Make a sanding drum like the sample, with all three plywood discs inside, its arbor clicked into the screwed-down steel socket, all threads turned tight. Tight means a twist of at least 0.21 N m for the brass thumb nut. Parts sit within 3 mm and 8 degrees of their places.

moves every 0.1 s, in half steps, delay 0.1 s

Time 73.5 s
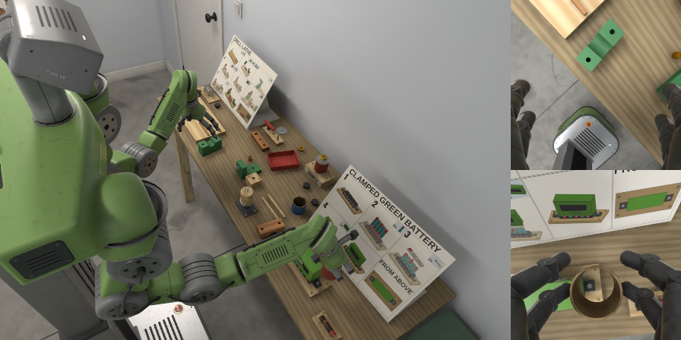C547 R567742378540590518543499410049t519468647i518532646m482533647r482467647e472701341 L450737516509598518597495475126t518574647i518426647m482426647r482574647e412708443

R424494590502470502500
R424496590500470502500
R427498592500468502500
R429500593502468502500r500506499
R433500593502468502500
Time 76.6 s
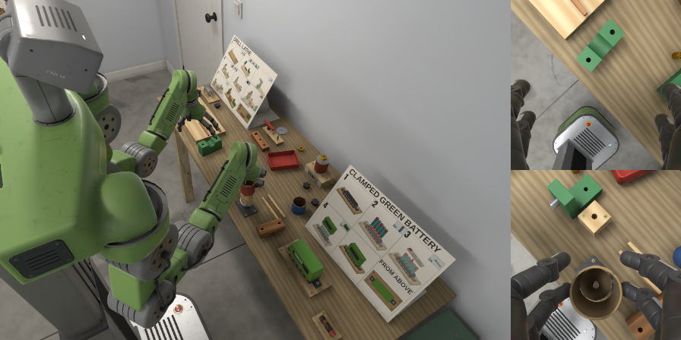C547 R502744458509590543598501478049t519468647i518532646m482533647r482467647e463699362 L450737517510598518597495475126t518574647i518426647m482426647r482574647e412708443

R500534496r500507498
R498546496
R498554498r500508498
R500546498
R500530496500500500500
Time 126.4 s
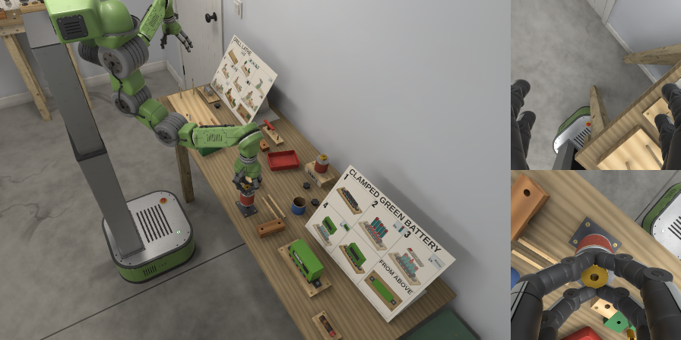C547 R500752455500600500412500547000t519492645i518507645m482506644r482494644e432711484 L403737681510598518597495475126t518574647i518426647m482426647r482574647e364705606

R498496498500626500500
R498498498500626500500t499507497i500488495r500511495
R498498500500628500500t499506497i500490495m500490496r500509496e494484503
R496498500500626498500t499504498i500492497m500493497r500506497 Le502506504
R496498498500626498500t499503499i500495498m500495499r500504499
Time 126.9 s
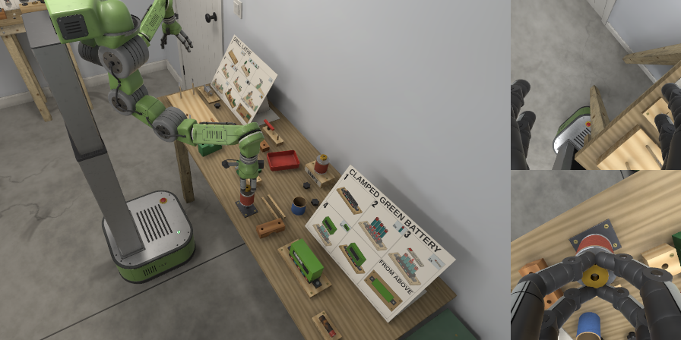C547 R501752455500600500504500600000t519493645i518507645m482506645r482494645e431705485 L404737681510598518597495475126t518574647i518426647m482426647r482574647e364705606

R496498498502626500500t499502500i500496499m500497499r500503499
R496498500502626500500t499501500i500497499m500497500r500502500
R496498500500626500500i500498500m500499500r500501500
R496500500500626500500t499500500i500499500r500501500e498486502
R496500500502628500500m500500499r500499500
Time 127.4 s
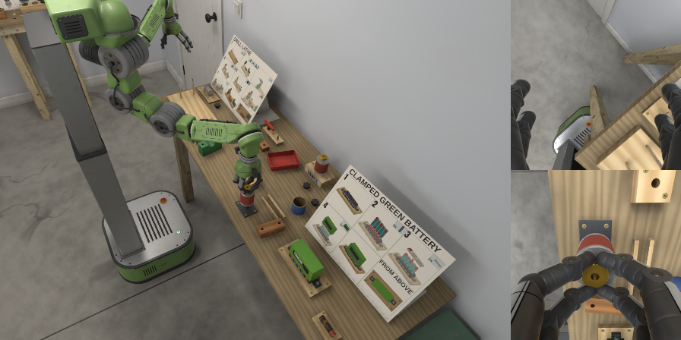C547 R501752455500600500591500541000t519492646i518508646m482507646r482494646e430700485 L404737680510598518597495475126t518574647i518426647m482426647r482574647e364706607

R496500500502628500500i500499499m500501500
R496500500500626500500t500499500
R496500502500626500500i500501500r500498501
R496500502500626500500
R496500500500626498500e498492500
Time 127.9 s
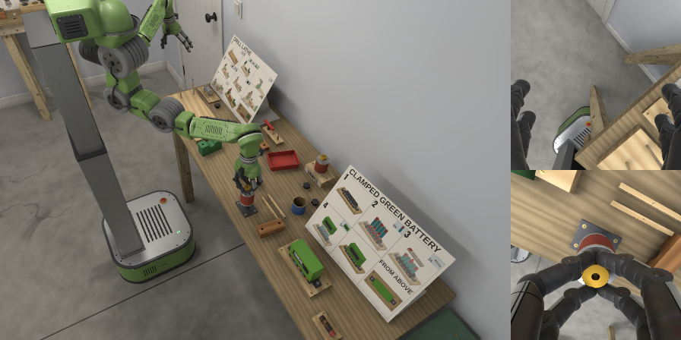C547 R501752455500600500577500436001t519492646i518509646m482509646r482493646e430695485 L404737680510598518597495475126t518574647i518426647m482426647r482574647e364706607

R498500500500626498500e500500500
R498500500502626500500e500504500
R498500500502626500500e502498500
R498500500500626500500e500502500
R498500500500628500500
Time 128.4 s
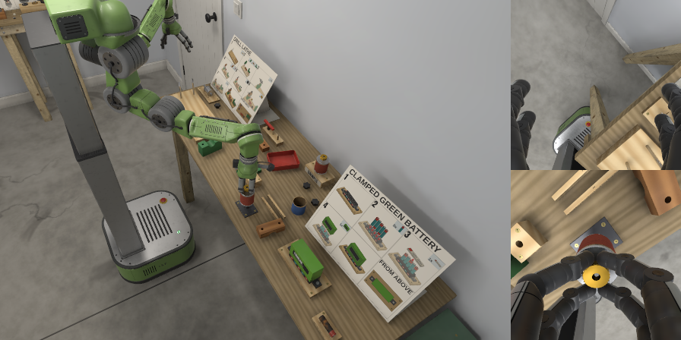C547 R501752455500600500477500403002t519491646i518509646m482509646r482492646e430694485 L403737680510598518597495475126t518574647i518426647m482426647r482574647e364706607

R498498500500600500500t499499500m500501500r500498500e500498500 Le500500502
R498498500500554500500t499496500i500504500m500504500r500495500
Rt499493501i500507501m500507501r500492501
Rt500493501i500508501m500507501r500492501
Ri500507500m500506500r500494500
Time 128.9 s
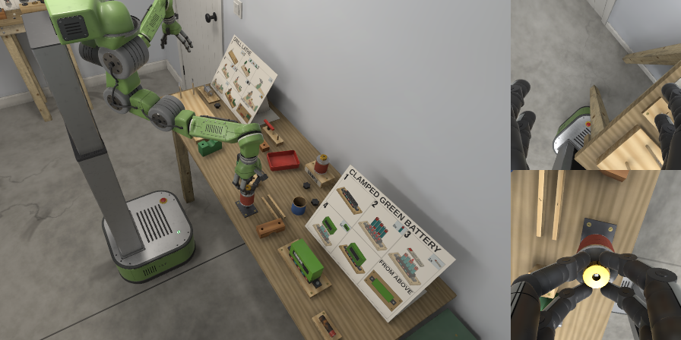C547 R501752455500600500428500431011t518486646i518513646m482514646r482487647e430693485 L404737680510598518597495475126t518574647i518426647m482426647r482574647e364706607

Ri500504500m500503500r500497500
hold
hold
R498498498500472500500
R498498498500426500500
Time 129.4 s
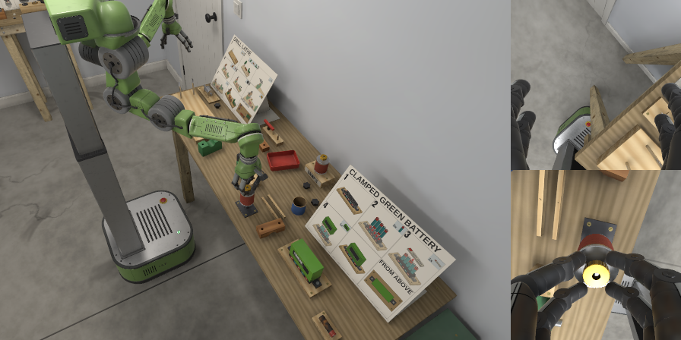C547 R501752455500600500429500430019t519483647i518518646m482518646r482483647e430693485 L403737681510598518597495475126t518574647i518426647m482426647r482574647e364706607

R498498500500390498500
R496498500500376500500
R498498500500374500500
R498498500500374500500
R498498498500374500500
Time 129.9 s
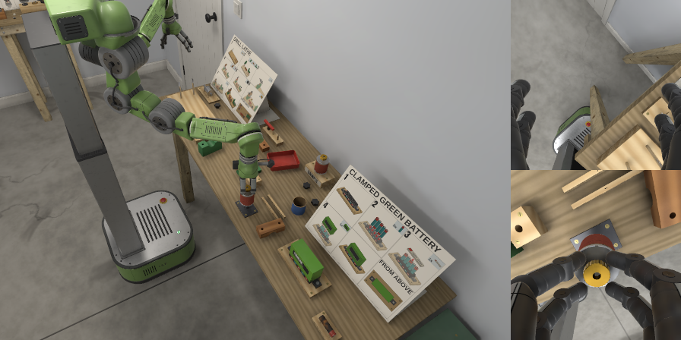C547 R501752455500600500519500402019t519483647i518518646m482518647r482483647e430697485 L403737681510598518597495475126t518574647i518426647m482426647r482574647e364706607

R498498498500374500500
R498500498500372500500
R498500500500372500500
R498498500500374500500
R498498500500374500500
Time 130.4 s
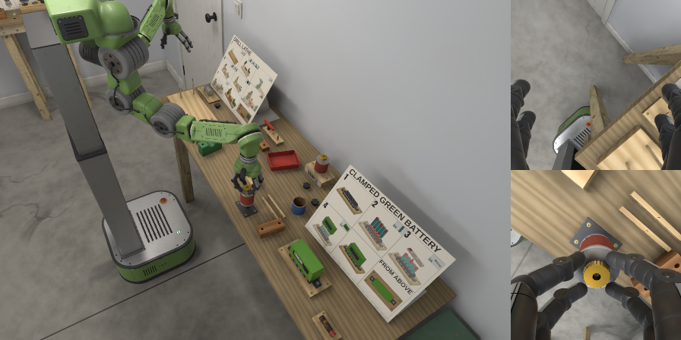C547 R501752455500600500597500474019t519483647i518518646m482518647r482483647e430701485 L403737681510598518597495475126t518574647i518426647m482426647r482574647e364706607

R498500500500374500500
R498500498500374500500
R498498498500374500500
R498498498498374500500
R498498500500374500500
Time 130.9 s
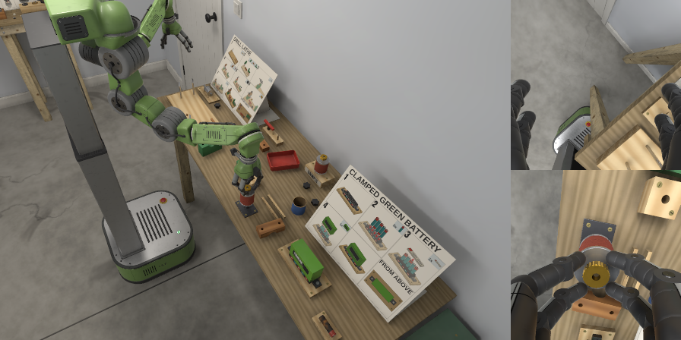C547 R500752455500600500566500575019t519483647i518518646m482518647r482483647e431705485 L404737681510598518597495475126t518574647i518426647m482426647r482574647e364706607

R498498500500374500500
R498500500500374500500
R498500500498374500500
R498498500500374500500
R498498500500374500500
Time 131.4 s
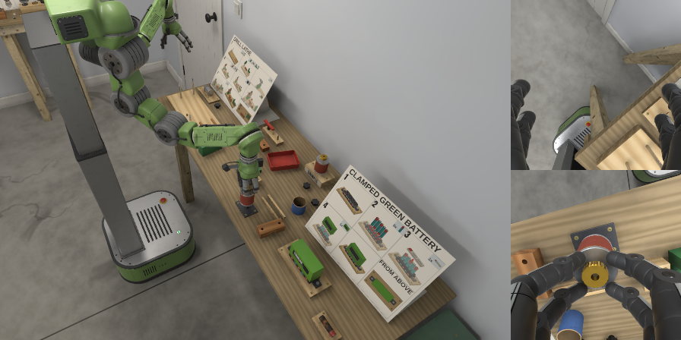C547 R500752455500600500461500592019t519483647i518518646m482518647r482483647e432709484 L403737681510598518597495475126t518574647i518426647m482426647r482574647e364706607

R498498500500374500500
R498500500500374500500e500506500
R498500498500374500500t500506500i500495500m500495500r500505500
R498502498500374500500
R498502500500400498500t500506500i500495500m500495500r500505500
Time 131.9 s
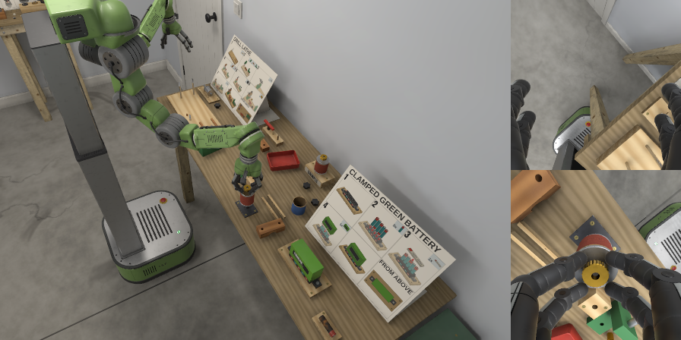C547 R500752455500600500400500506014t519486647i518516647m482516647r482485647e433712484 L404737681510598518597495475126t518574647i518426647m482426647r482574647e364706607

R498500500500448498500i500495500m500495500r500504500
R498498500500486500500t500505498i500494498m500494498r500506498
Rt500507497i500491496m500491496r500510496
R498498500500500500500t500504498i500496498m500496498r500505498
hold
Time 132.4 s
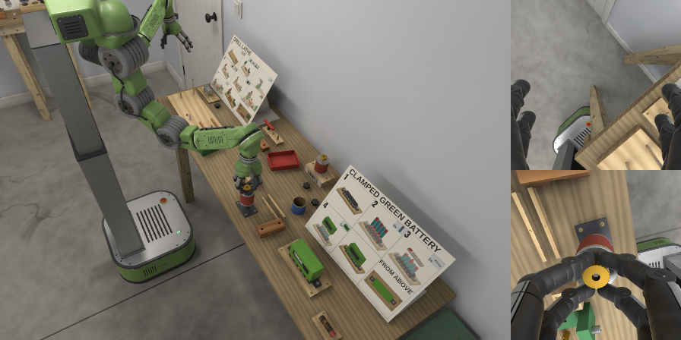C547 R501753455500600500404500472002t519492646i518510645m482508645r482492645e433714484 L404737680510598518597495475126t518574647i518426647m482426647r482574647e364706607

Ri500497499
R496498500500528500500
R496498500500574500500
R498498500500610500500
R498498500500624500500t500504499
R496498500500626500500i500496499m500497499r500503499
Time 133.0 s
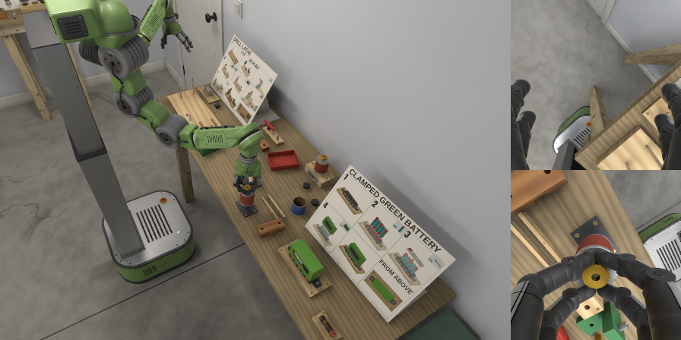C547 R501753455500600500401500515003t519491646i518510646m482509645r482492645e433712484 L404737680510598518597495475126t518574647i518426647m482426647r482574647e364706607

R496498500500628500500i500495498m500496498r500504498
R498498500500628500500m500496499r500504499
R498498500500626500500t499503499i500497499m500498500r500502499
R496498500500626498500t499502499i500499500m500499500r500501500e494486503
R496498500500626498500t499501499m500501500r500500499
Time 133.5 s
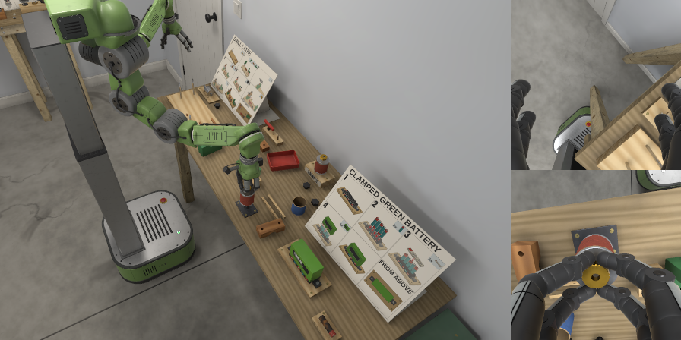C547 R501753455500600500471500596001t519492646i518509645m482508645r482492645e431706485 L404737680510598518597495475126t518574647i518426647m482426647r482574647e364706607

R498498500500626500500i500500499r500499500
R498498500502626500500t500501500i500501500
R496498500502626500500t500502499i500499499m500499499r500501500
R496498500500626500500t500504499i500495499m500496499r500504499e498486500
R496498500500628500500
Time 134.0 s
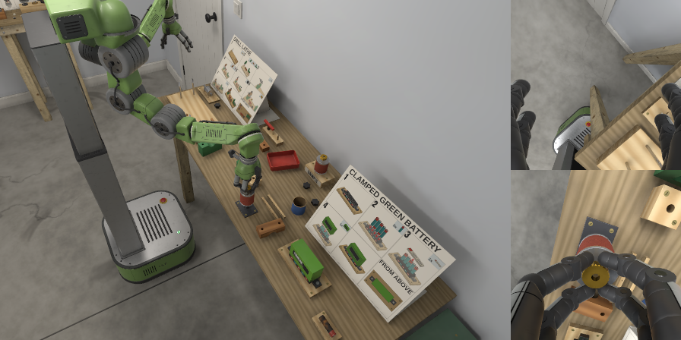C547 R501753455500600500573500569003t519491646i518510646m482509645r482491645e430701485 L404737680510598518597495475126t518574647i518426647m482426647r482574647e364706607

R498498500500626500500
R498498500500626498500i500497499m500497499r500501499
R498498500500626498500t500502499i500499499m500499499
R496498500500626498500t500501499r500499500
R498498500502626500500i500500499m500501500
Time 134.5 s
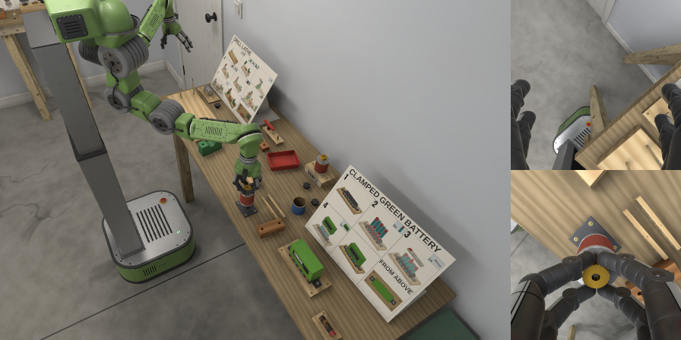C547 R501753455500600500594500465002t519492646i518510646m482509646r482492645e430697485 L403737681510598518597495475126t518574647i518426647m482426647r482574647e364706607

R498498500502626500500t499500500i500500501r500499501e500486500
R498498500500626500500t499502499i500498499m500498499r500501500e500498500
R498498500500628500500t499504499i500496499m500495499r500503499e500502500
R498498500500628500500t500504499e500500500
R498498500500626498500t500503499i500497499m500496499r500502499e500498500
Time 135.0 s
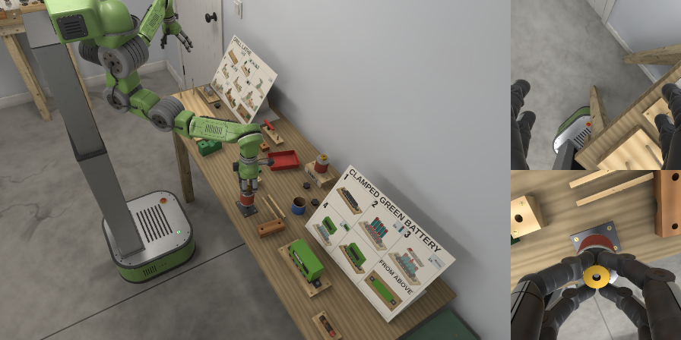C547 R501753455500600500510500400003t518491646i518510646m482510646r482492646e430694485 L404737681510598518597495475126t518574647i518426647m482426647r482574647e364706607

R498498500500626498500t500502499i500498499m500498499r500501499e498500500
R498498500500600500500t500501499i500499499m500499499r500500499
R496498500500554500500t500497500i500503500m500503500r500496501
Rt500493500i500507501m500506501r500492501
Rt500492500i500507501m500507501r500491501
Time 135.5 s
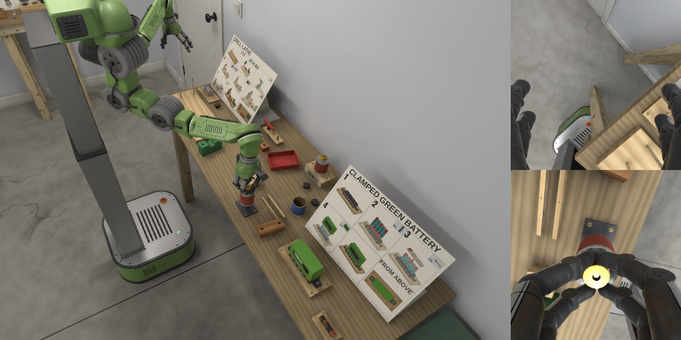C547 R501753455500600500428500430004t519491646i518510646m482510646r482491645e430693485 L403737680510598518597495475126t518574647i518426647m482426647r482574647e364706607

Rt500493500i500507501
Rt500497500i500503500
hold
hold
R500498498500474500500
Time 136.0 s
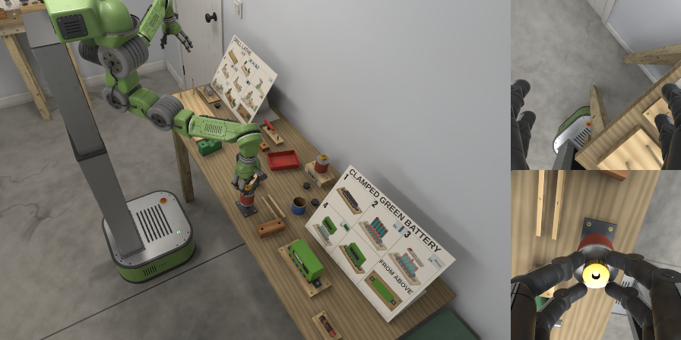C547 R500753455500600500428500431020t519482647i518518646m482517647r482482646e429693486 L403737681510598518597495475126t518574647i518426647m482426647r482574647e364706607

R500498498500426500500
R498498498500390500500e504522500 Le500498500
R496498500500376500500
R496498500500374500500
R498496500500374500500
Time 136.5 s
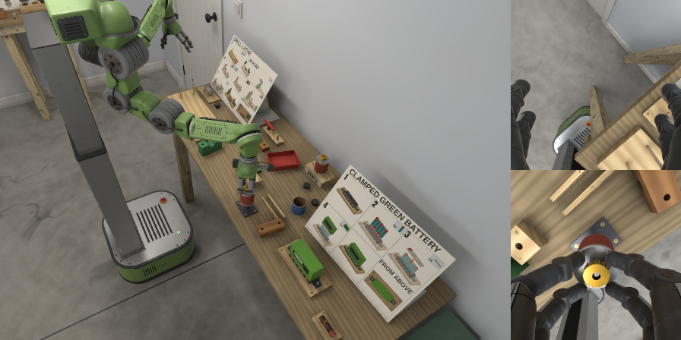C547 R500752455500600500496500400020t519482647i518518646m482517647r482482646e430697485 L404737681510598518597495475126t518574647i518426647m482426647r482574647e364705606

R500498498500376500500
R500500498500376500500
R498500498500374500500
R498498500500374500500
R498498500500374500500
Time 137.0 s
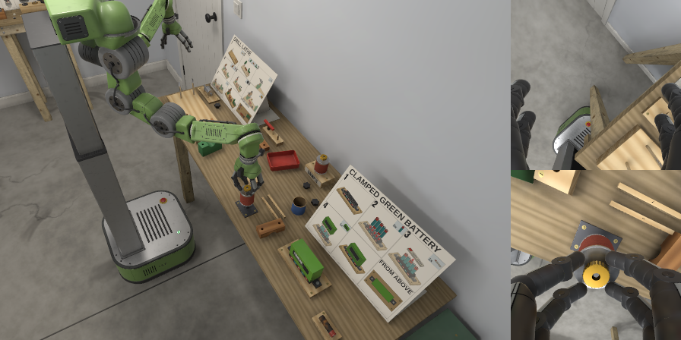C547 R501752455500600500588500452020t519482647i518518646m482517647r482482646e430701485 L404737681510598518597495475126t518574647i518426647m482426647r482574647e364705606

R498500500500376500500
R498500500500376500500
R498498498498376500500
R498498500500374500500
R498500500500374500500
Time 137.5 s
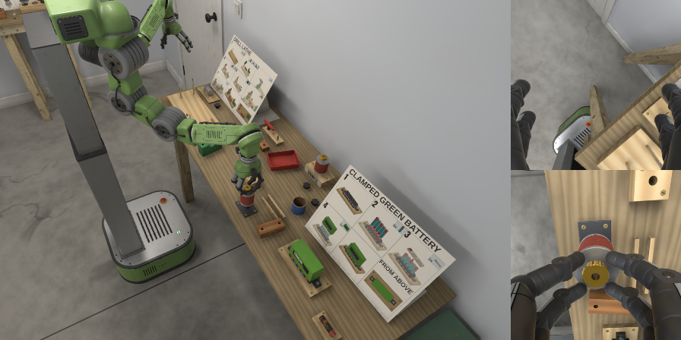C547 R501752455500600500582500557020t519482647i518518646m482517647r482482646e431705485 L403737681510598518597495475126t518574647i518426647m482426647r482574647e364705606

R498500500500374500500
R496500498498376500500
R498498500500374500500
R498498500500374500500
R498498500500376500500
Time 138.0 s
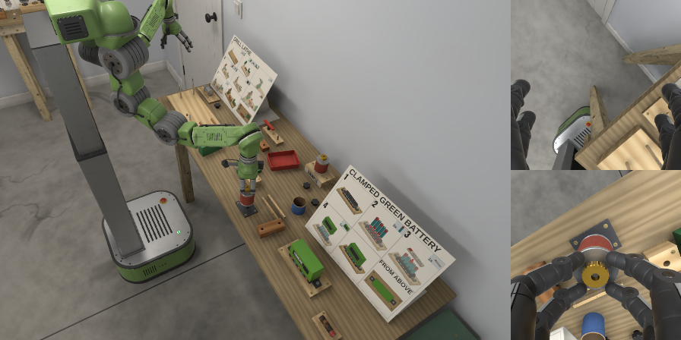C547 R501752455500600500486500599020t519482647i518518646m482517647r482482646e432709484 L403737681510598518597495475126t518574647i518426647m482426647r482574647e364705606

R498498498500376500500
R498498498500376500500
R498498500500376500500e500506500
R498502500498374500500t500505500i500496500m500494500r500504500
R498504500500374498500
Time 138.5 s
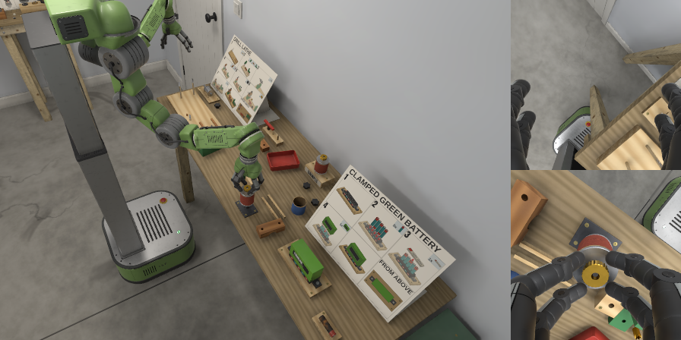C547 R500752455500600500405500532019t519482646i518518646m482517647r482482646e433712484 L404737680510598518597495475126t518574647i518426647m482426647r482574647e364705606

R498504500500400498500t500505500i500496500m500494500r500504500
R496500498500448500500t500505500i500495500m500494500r500504500
R498500500t500505500m500495500r500504500
Rt500505500i500495500m500494500r500504500
R498500500t500505500i500495500r500505500
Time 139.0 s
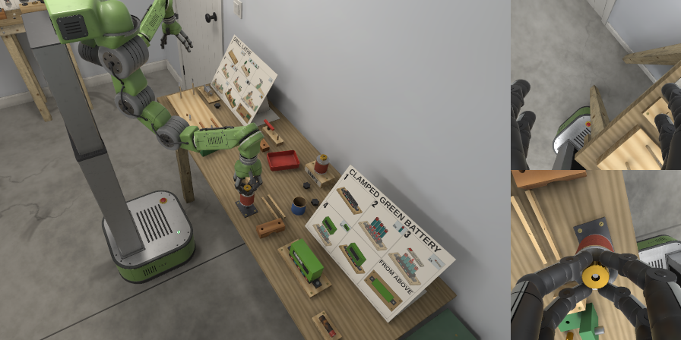C547 R501753455500600500403500476006t519490647i518512647m482509647r482488646e433714484 L403737681510598518597495475126t518574647i518426647m482426647r482574647e364705606

R498500500500520500500t500506500i500500499r500505500
R498500500500554500500i500501499m500496499r500505500
R498502500500580500500t499503498i500497499r500502499
R498502500500590500500t499512493i500482493m500482491r500515492
R496502500500592500500t499521488i500469484m500469481r500527483
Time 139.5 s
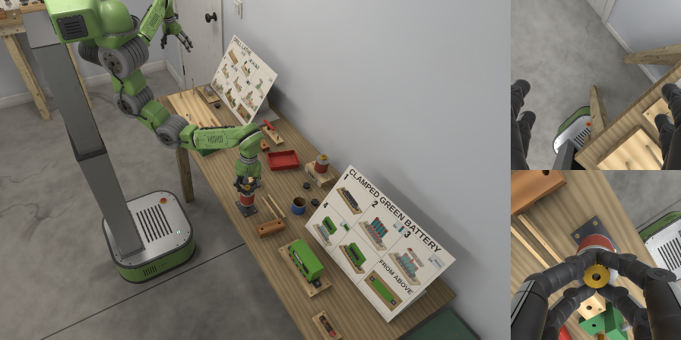C547 R501753455500600500401500515002t519493647i518511647m482508648r482492647e433713484 L404737681510598518597495475126t518574647i518426647m482426647r482574647e364705606

R498500500500592500500t499527483i500463476m500462473r500535476
R498498500500592500500
R498498500500592498500
R498498498500590498500
R498498498500590500500
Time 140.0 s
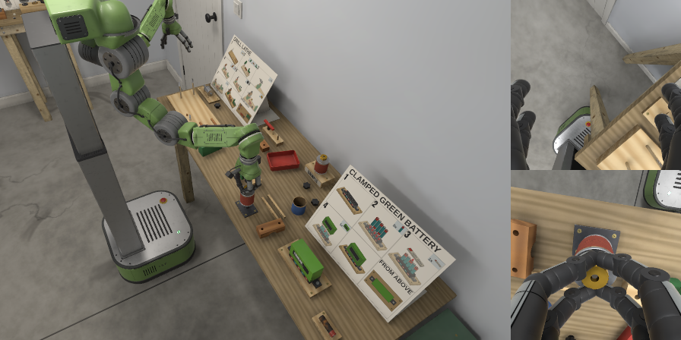C547 R500753455500600500443500582000t519496646i518506645m482504646r482494645e432709484 L404737681510598518597495475126t518574647i518426647m482426647r482574647e364705606

R498498498500590500500
R498498498500590500500t499522486i500470480m500467478r500531480
R498498498500590500500t499525484i500467477m500465474r500533477
R498498498500590500500
R496498498500590500500
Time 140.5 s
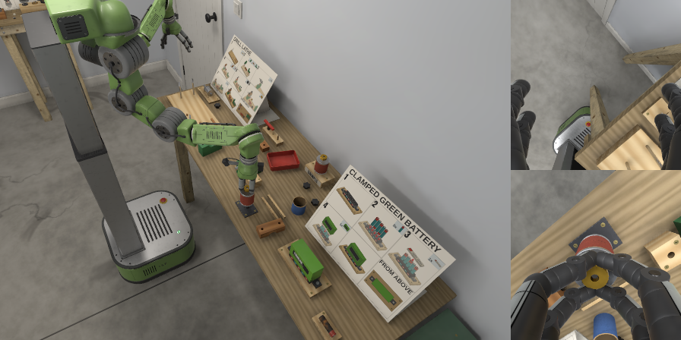C547 R501753455500600500518500598000t520496646i518506645m482504646r482494645e431705485 L404737681510598518597495475126t518574647i518426647m482426647r482574647e364705606

R496498500500590500500e498490500
R496498498500592500500
R496498498500592500500
R496498500500590498500t499524485m500465475
R496498500500590498500
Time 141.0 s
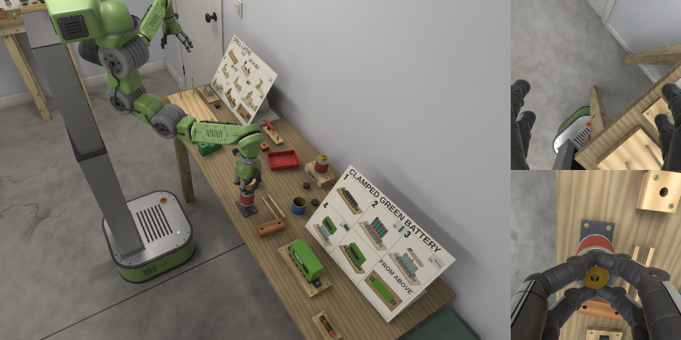C547 R501753455500600500583500555000t520496646i518506645m482504646r482495645e431702485 L404737680510598518597495475126t518574647i518426647m482426647r482574647e364705606

R496498500502590500500
R496498500502590500500
R496498500500592500500e500490500
R496498500500592500500
R496498500500590500500
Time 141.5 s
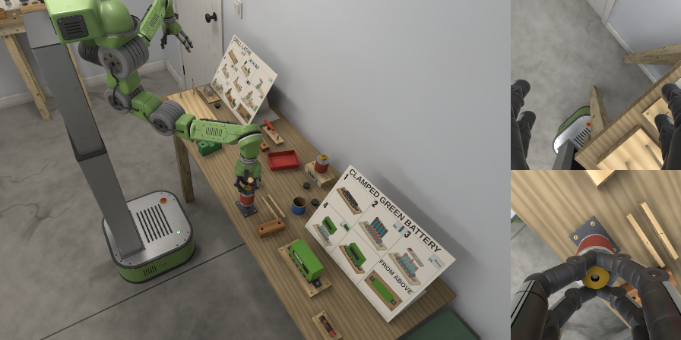C547 R501753455500600500598500479000t520496646i518505645m482505646r482495645e430698485 L404737680510598518597495475126t518574647i518426647m482426647r482574647e364705606

R496498500500590500500
R496498502500592500500t499525484
R496496502500592498500
R496496502500592498500
R496498502502590500500e500492500
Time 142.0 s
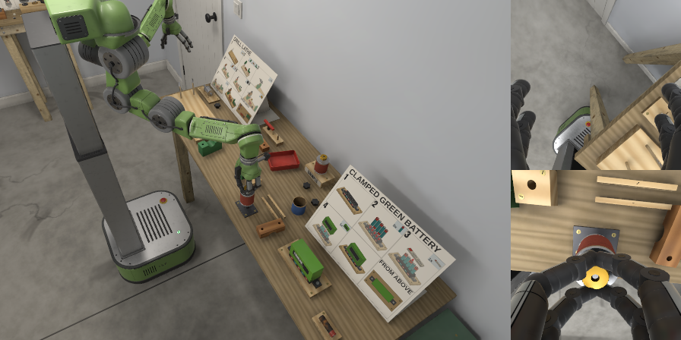C547 R501753455500600499553499415000t520496646i518505645m482505646r482495645e430695485 L404737680510598518597495475126t518574647i518426647m482426647r482574647e364705606

R496498502502590500500e502504500 Le500498502
R498496502500592500500m500464474r500532478
R498496502500592500500
R498496502500592498500
R498498502500592498500t499523485
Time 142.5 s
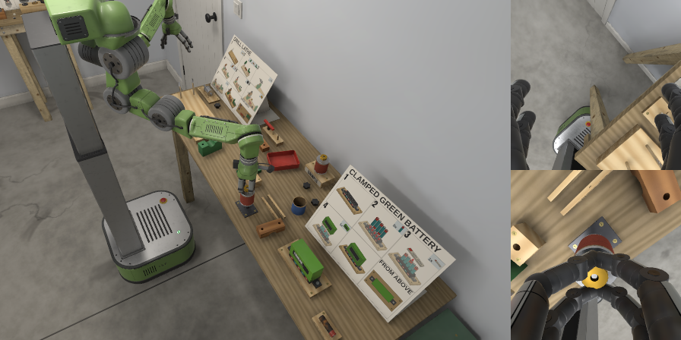C547 R500753455499600500477500403000t520498645i518503644m482505646r482496645e430693485 L404737680510598518597495475126t518574647i518426647m482426647r482574647e364705606

R498498504500592498500i500470479
R498496504502572500500
R498496504502540500500
R500496504t498521487i500475484m500467478r500525483
R500492504t498508494i500490494m500483490r500510494
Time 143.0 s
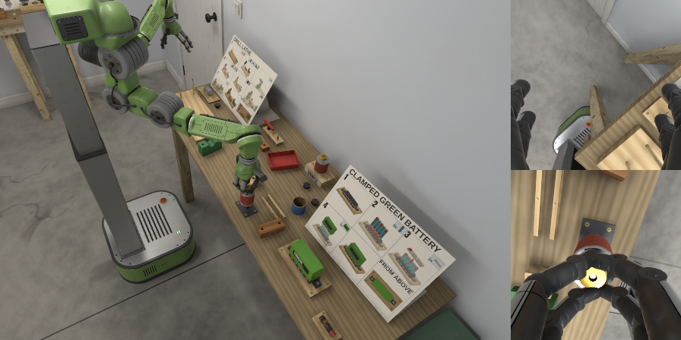C547 R500753455499600500428500430000t521496646i518501643m482506647r482499644e430690485 L404737680510598518597495475126t518574647i518426647m482426647r482574647e364705606

R500492504500500498500t498493499i500509502m500503498r500491501
Rt498488500i500516503m500510500r500484503
Ri500519504r500481503
Rt499494501i500520505r500479505
Ri500511502
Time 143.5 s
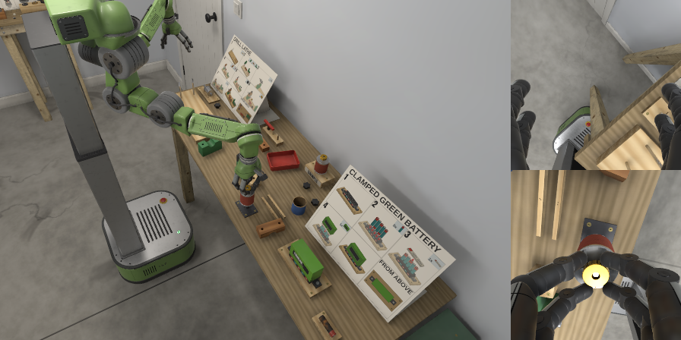C547 R500752455500600500428500430016t519483646i518515646m482516647r482485646e429689486 L403737681510598518597495475126t518574647i518426647m482426647r482574647e364705606

Ri500501500r500498501
Ri500496499r500503499
Rr500504499
hold
R498498498r500502500
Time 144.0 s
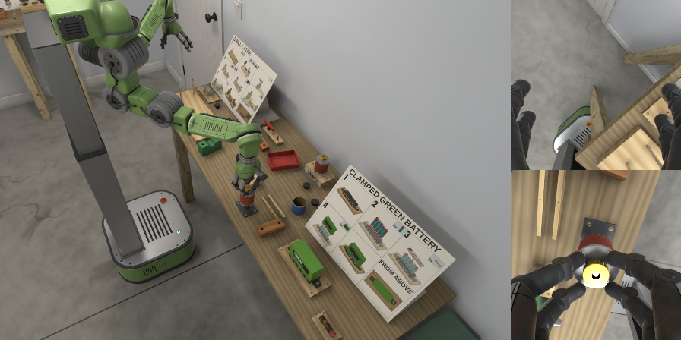C547 R500752455500600500428500431020t519482647i518518647m482517647r482481647e429689485 L404737680510598518597495475126t518574647i518426647m482426647r482574647e364705606

hold
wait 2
R500500500500460500500
R498500500500420500500
R498498500500400500500
R498498498500398500500
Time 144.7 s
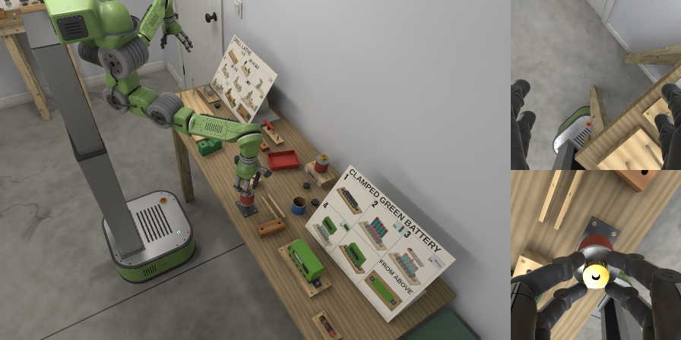C547 R501752455500600500457500410020t519482647i518518646m482517647r482483647e430690485 L404737680510598518597495475126t518574647i518426647m482426647r482574647e364705606

R498498498500398500500
R496500498500398500500
R498500500500398500500
R498500500500398500500t500503500i500497500m500497500r500503500
R498500500500400500500t500505500i500495500m500495500r500505500
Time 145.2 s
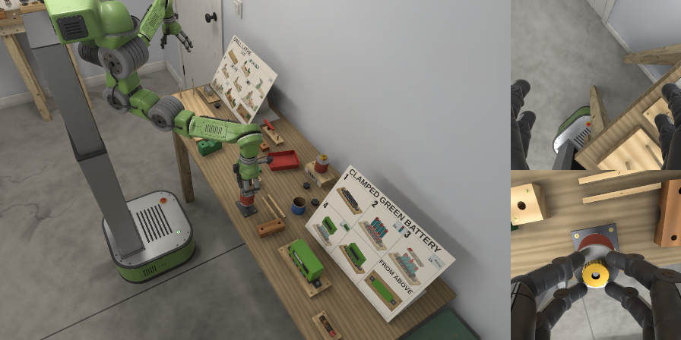C547 R500752455500600500544500410020t519482647i518518646m482517647r482483647e430694485 L403737681510598518597495475126t518574647i518426647m482426647r482574647e364705606

R498504500500406500500t500505500m500495500r500505500
R498502500500438500500t500505500i500495500m500494500r500505500
Rt500505500i500495500m500494500r500505500
R498500498500496500500t500505500i500495500m500494500r500505500
Ri500495500m500499500r500505500
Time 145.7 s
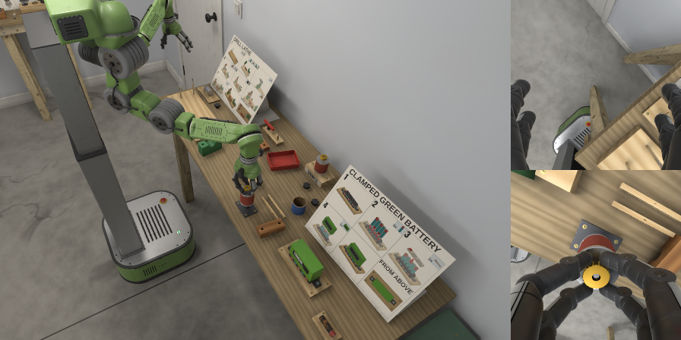C547 R500753455500600500584500446006t519490647i518511647m482510647r482490647e430696485 L404737681510598518597495475126t518574647i518426647m482426647r482574647e364705606

Rt500500499i500494500r500506500
R498500500500506500500t500502499i500496499m500497499r500503499
R498500500500534500500t500512494i500484492m500482492r500515492
R498502500500564500500t500522489i500472483m500469483r500528483
R498500498500580498500t499524486i500467478m500466477r500533478
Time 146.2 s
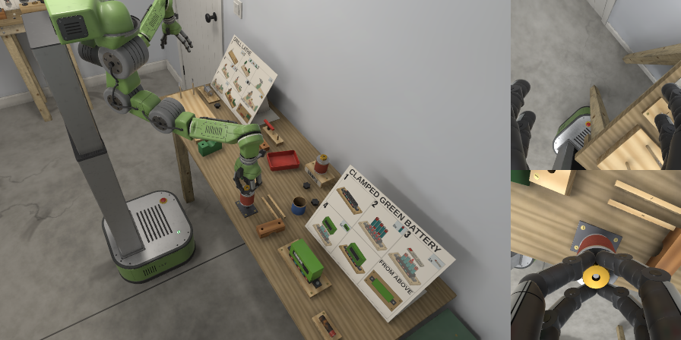C547 R501753455500600500575500434000t519494646i518507646m482507646r482494646e430696485 L403737681510598518597495475126t518574647i518426647m482426647r482574647e364705606

R496498500500584498500t499524485i500467476m500464475r500534476
R496498500502586500500i500468477
R498498500502586500500r500531477
R496498502500586500500i500470479
R496498502500586498500i500472480
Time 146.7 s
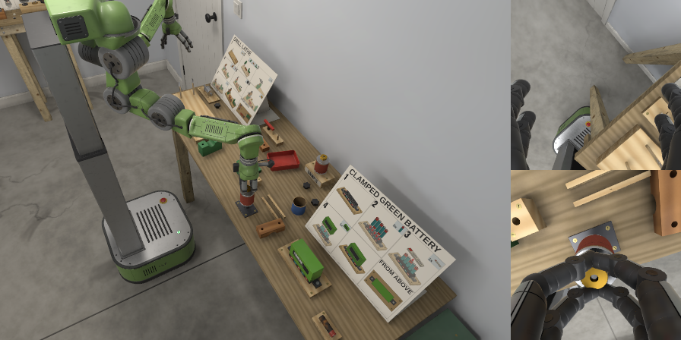C547 R501753455500600500511500401000t520495645i518501643m482505646r482499644e430692485 L404737680510598518597495475126t518574647i518426647m482426647r482574647e364705606

R498496500500586498500r500528480
R498496500500586500500
R498496502500588500500i500473481m500464476
R498496502500582498500r500528479
R498496502500554498500m500463475
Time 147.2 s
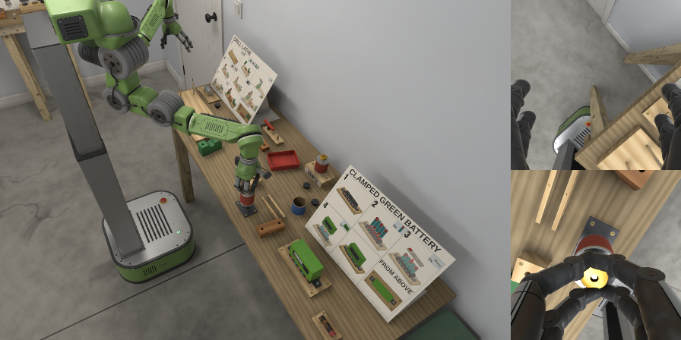C547 R500753455499600500441499419000t519493646i518499643m482509646r482501643e430688485 L404737680510598518597495475126t518574647i518426647m482426647r482574647e364705606

R498496500500526498500t499526485m500461476r500525480
R498494500t500519490i500485488m500469484r500515488
R498492500t500504497i500504499m500489496r500495499
Rt500493500i500518503m500504500r500481503
Rt500493501i500522504m500505501r500477504e508544495
